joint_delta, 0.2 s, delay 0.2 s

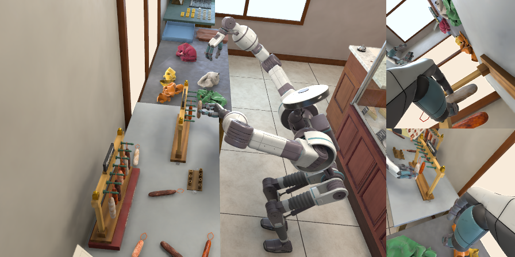R joints -21 104 94 78 112 -95 -30, 655 -605 344, 1 0 -100, 77 64 1, 37, tips 22 29 153, 30 87 155, 6 86 154. L joints 151 16 -117 125 -3 -69 31, 712 -193 171, 100 1 1, -1 100 0, 11, tips 23 -35 153, 24 -77 155, 9 -55 79. Torso joints 275. Base. Camera 758 1468 1332, 0 -78 -62, -100 -6 8

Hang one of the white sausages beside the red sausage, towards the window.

Rt500500500i500500500m500500500 L499503501495498509500489t501490498i501509497m500500500 B500500500
